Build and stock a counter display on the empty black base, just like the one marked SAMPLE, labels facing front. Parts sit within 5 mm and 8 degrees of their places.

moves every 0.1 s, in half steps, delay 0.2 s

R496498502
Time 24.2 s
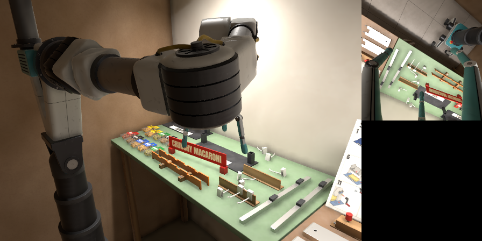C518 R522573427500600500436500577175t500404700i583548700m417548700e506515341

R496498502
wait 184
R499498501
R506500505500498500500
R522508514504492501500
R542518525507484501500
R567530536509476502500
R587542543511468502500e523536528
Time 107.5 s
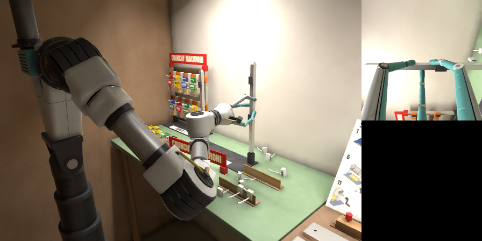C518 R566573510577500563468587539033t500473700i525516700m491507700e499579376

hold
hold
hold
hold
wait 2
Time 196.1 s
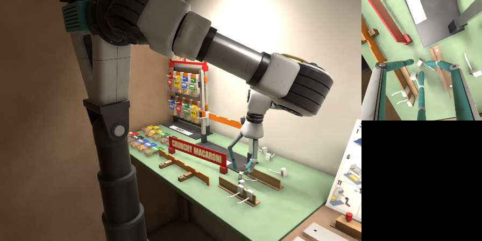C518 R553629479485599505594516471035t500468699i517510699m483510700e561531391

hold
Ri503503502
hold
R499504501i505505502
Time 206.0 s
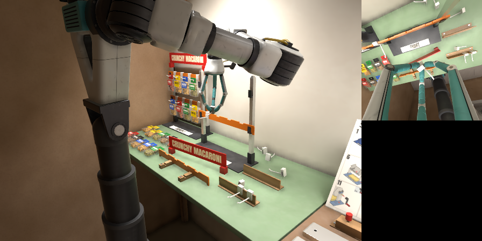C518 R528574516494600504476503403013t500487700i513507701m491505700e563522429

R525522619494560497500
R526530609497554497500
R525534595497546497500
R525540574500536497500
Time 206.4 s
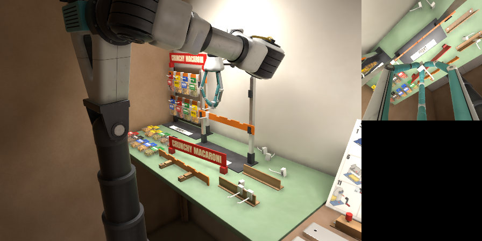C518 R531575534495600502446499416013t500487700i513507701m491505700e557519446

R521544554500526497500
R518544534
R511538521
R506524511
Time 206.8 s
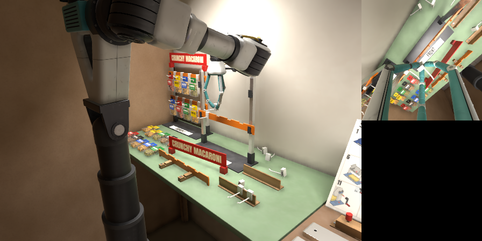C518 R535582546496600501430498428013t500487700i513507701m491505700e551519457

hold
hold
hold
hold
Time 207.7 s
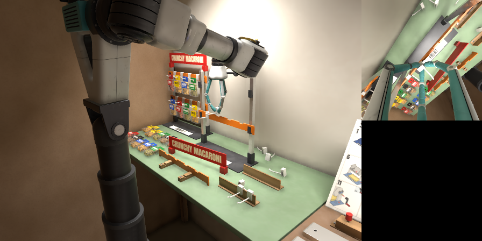C518 R537586548496600501432498427013t500487700i513507701m491505700e549520458

R500504500496480502500
R500508500496484502500
R497516500
R497526500
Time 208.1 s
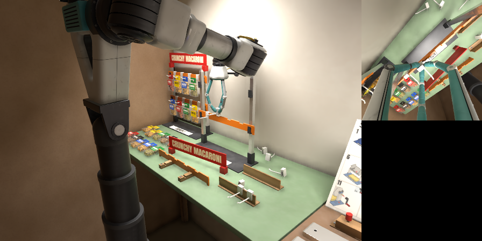C518 R537587548495600498441496419013t500487700i513507701m491505700e548519460

R496534499
R496536499
R497534500
R497532500t500501500i501500501m505493498
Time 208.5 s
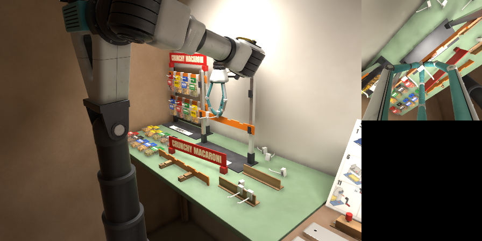C518 R537591548494600497443494418013t500487700i512507700m491505700e547520460

Ri501500502
hold
Rt500504498
Rt500505498
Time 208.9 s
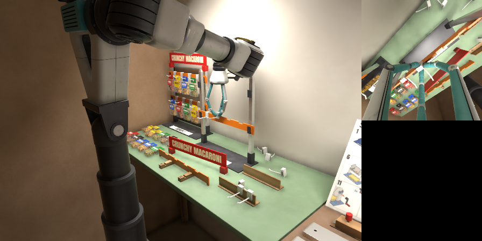C518 R537592547495600497444495418013t500485700i511507696m490504701e547521461

Rt500506498i501500503
hold
hold
R497520500506500503500
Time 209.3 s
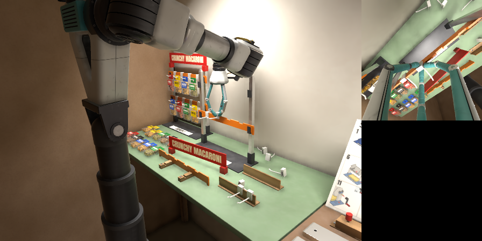C518 R537592547495600497444495418012t500486700i511507696m490505701e546521461

R499518499510498504500
R499516499513498506500
R499512499515496508500
R497510497515496508500
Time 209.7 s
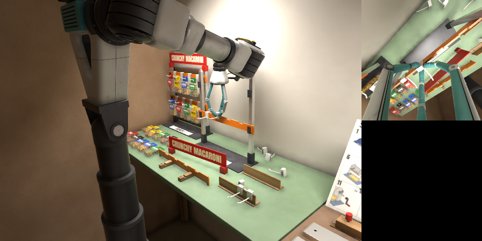C518 R537592547494600500444497417012t500486700i511507696m490505701e547521460

R497508497516498506500
R499504499513498506500
R497498500t500501500
R496490502t500502500i501500502
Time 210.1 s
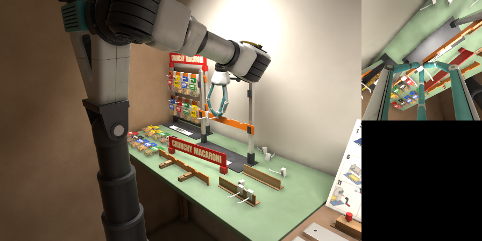C518 R537592547491599507446501416012t500486700i511507696m490505701e550523455

R495484503t500504500i500500501
R496484502t500506499i499500500m505493498
Rt500507498i499500500
hold
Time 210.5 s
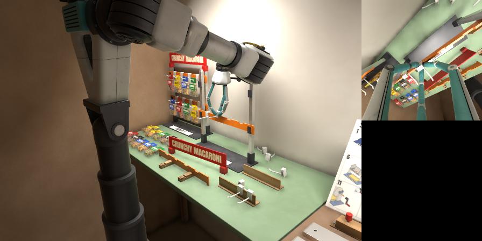C518 R537591548489599509446502416013t500485701i512507699m491504701e551524452

hold
hold
hold
hold
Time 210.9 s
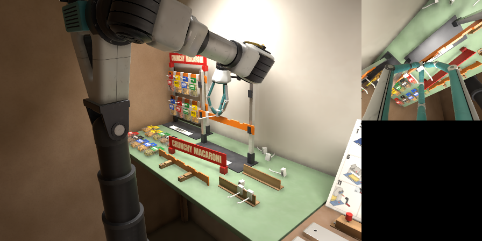C518 R537589548489599510446502416013t500486700i512508699m490505701e552524452

R496492502494496497500
R495486503490492493500
R495490503490492493500
R496500502491494495500
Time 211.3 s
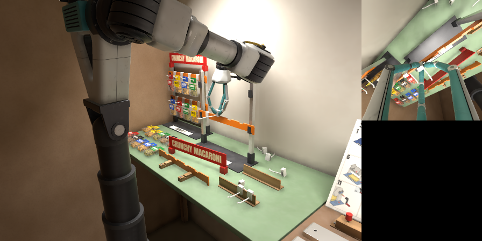C518 R537589547489599508447501415013t500486700i512508699m490505701e552523452

R497516500494496497500
R497528500
R497536500
R497538500e489522501
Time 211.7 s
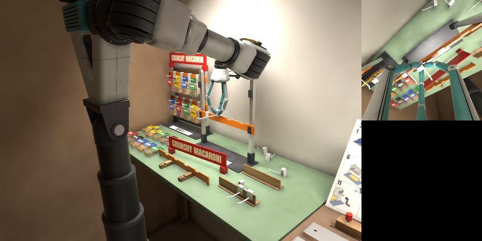C518 R537590548492600503450499414013t500486700i512508699m490505701e550521456

R497530500t500501499i502500501
Rt500502498m505494498
Rt500502498i502501503m506493497
Rt500504498
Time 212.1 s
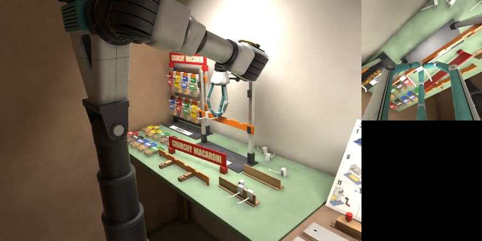C518 R537592547492600503450499413012t500485700i509506695m490504701e549523456

Rt500506498
Rt500506499
hold
hold
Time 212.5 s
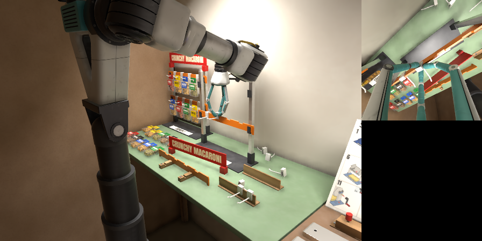C518 R537593547492600503450499413011t500485699i508506694m489504701e548523457

R496520502503500503500
R497516500509498505500
R499514499512498508500
R501512499513498509500
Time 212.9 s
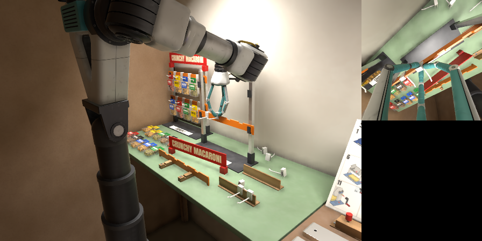C518 R537593547492600504450499413011t500486700i508507694m489504701e548523457

R501512499512498511500
R500510500515496510500
R499508499515496510500
R499506499513496509500
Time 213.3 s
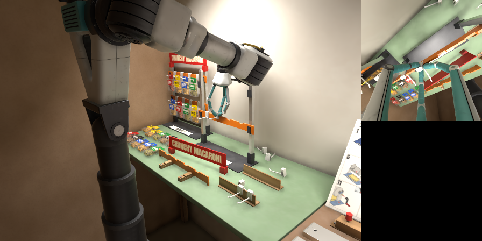C518 R537592547487599510451502413011t500486700i508507694m489504701e550525452

R499502499512498508500
R499496499507498507500t500502500
R497486500506500505500t500503500
R497480500t500504500
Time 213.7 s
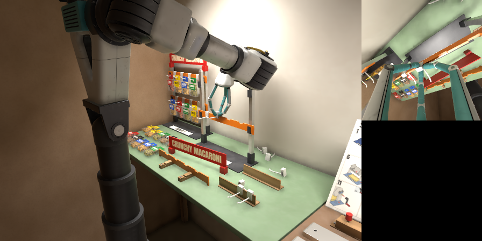C518 R537592547482597516453506412012t500486700i508507695m489504701e552528448

R497482500t500507498i501500501
Rt500508497i501500500m505493497
hold
hold
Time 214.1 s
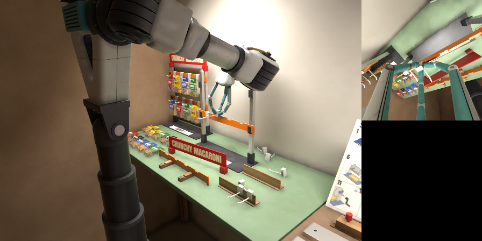C518 R537590547481596518453507412013t500486700i511508698m490504701e553528446

R497496500
hold
hold
hold
R499494501497492497500
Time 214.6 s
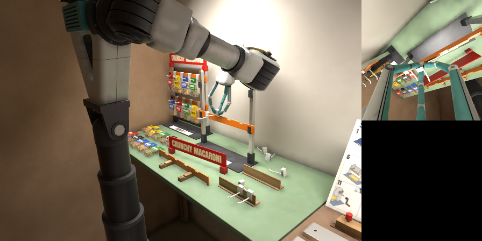C518 R537589547480596518453507412013t500487699i511508698m488504701e553528445

R499492501494486497500
R497488503491480495500
R497490503491480495500
R497498503493484496500
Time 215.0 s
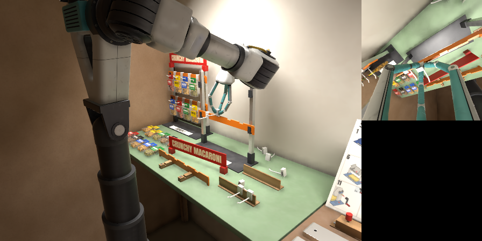C518 R538589547481597516456506410013t500487699i511508698m488504701e553527447

R497508503496490496500
R497522500497494497500
R499532499
R497538497
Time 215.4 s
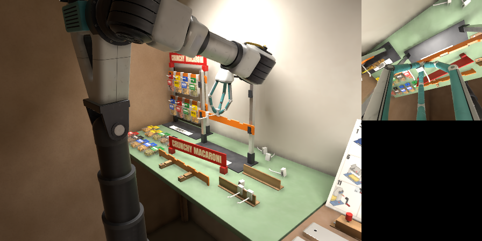C518 R538589548482598510464503407013t500487699i511508698m488504701e552524451

R497536500
R497532500t500499500i504501502m506493497
R496528502i506502504m505494498
Ri504502504m507493497
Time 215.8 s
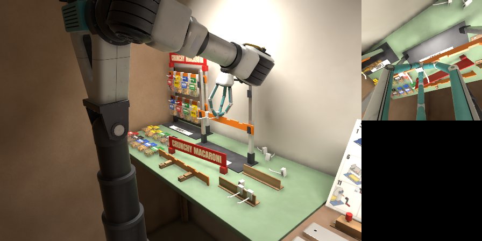C518 R538592547482598510465503406011t500487699i507506694m488504701e551525451

Rt500502500
R493522505t500504500
Rt500505500i503502504
Rt500497499i501500500m496503500
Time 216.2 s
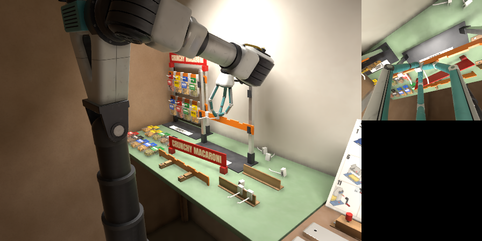C518 R538593547482598510465503406010t500485700i505504691m487503701e551525451

Rt500497499m497503499
Rt500497499m498503499
Rt500496499m496503500
Rt500495500i503501503m497502501
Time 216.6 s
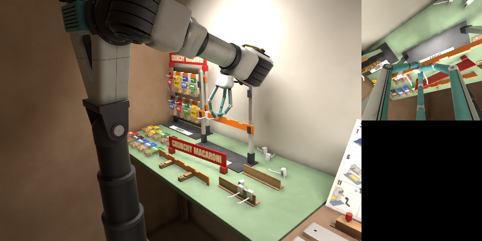C518 R538595547482598510465503406011t500483700i500502688m484505701e551526451

Rt500494501m498500501
Rt500493501
Rt500494500i503501503
Rt500495500
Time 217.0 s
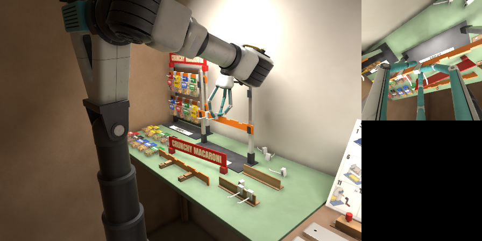C518 R538595547482598510465503406018t500476700i499502687m481506701e551526451

Rt500494500
Ri502501502
hold
hold
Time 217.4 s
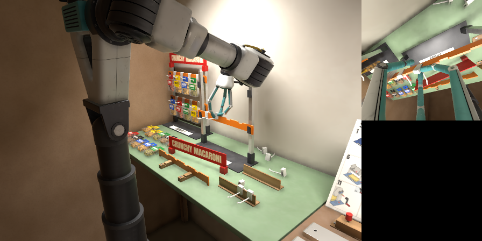C518 R538595547482598510465503406024t500468700i499502687m481506701e551526451

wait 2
Ri501500502
hold
R496504502
R496498502
R497494500
R497490500i501500501
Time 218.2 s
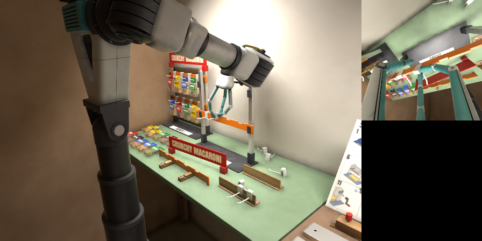C518 R538595547482598510465503406025t500467700i498502687m481506701e551526451

R499486499
R500482497
R500480494
R501480493m500501500
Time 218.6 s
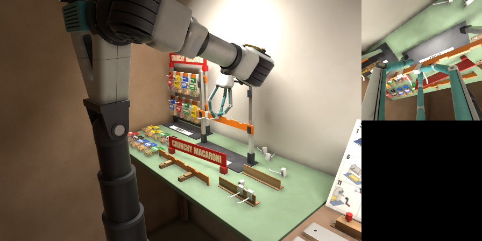C518 R538594547482598510465503406024t500467700i499503688m481506701e551526451

R501478496t500501500m500502499
R501474496m500504499
R500472497t500501500
R499470499t500501500m500502499
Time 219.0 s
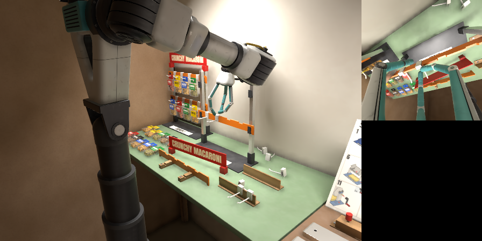C518 R539591546482598510465503406024t500467700i499502688m481507701e552525450

R496476499m500501499
hold
hold
R497496500m500501500
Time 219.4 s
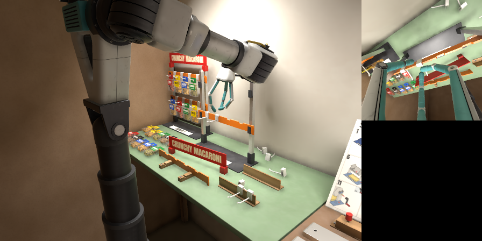C518 R539587546482598510465503406024t500468700i499502688m481510700e553523450

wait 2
Ri503499502
hold
Ri503500502
Ri502501502
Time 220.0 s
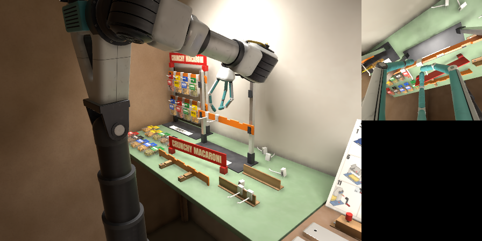C518 R539586546482598510465503406024t500469700i501502689m481511700e553523450

Ri502501502
Ri502501502
Ri502501502
Ri502501502
Ri502501502
Ri502501502
Ri502501502
Ri502501502
Ri503501502
Ri503501502
R497494500i503501502
R497474500i502502502
R498450496i502502502
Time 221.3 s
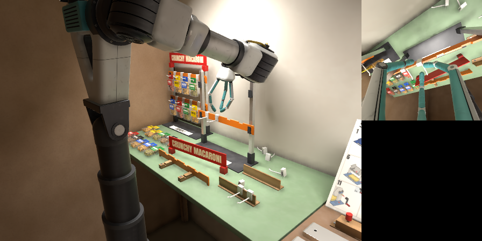C518 R539586546482598510465503406031t500469700i510506697m481511700e553523450

R501426484i501501501
R503414470
R504402450500504500500e530474463
R510392431
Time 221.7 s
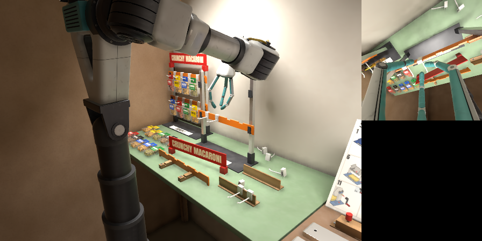C518 R539581545482598510465503406033t500469700i513508700m481511700e555520449

R514380416500506500500
R516370404500506500500e551440425
R518366398499508499500e556412413
R520366394499508499500e553400411
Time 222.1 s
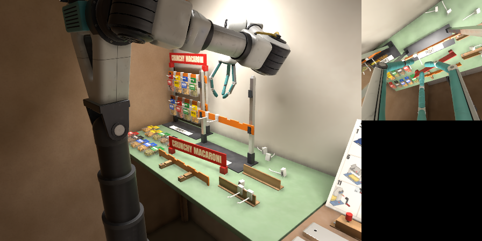C518 R541565536483598511463504407033t500469700i513508700m481511700e560516442

R525378394499508499500e546402404
R531392396500508500500e535420400
R541414400500508500500e526444402
R548436404499508501500e520448397
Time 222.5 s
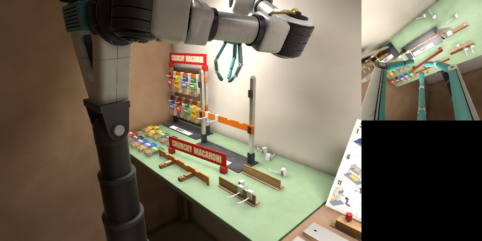C518 R545544520484598512459505409033t500469700i513508700m481511700e569502428

R559460407500510500500e514458394
R568480408500510500500e508472392
R578504409500512500500
R593526408500512500500
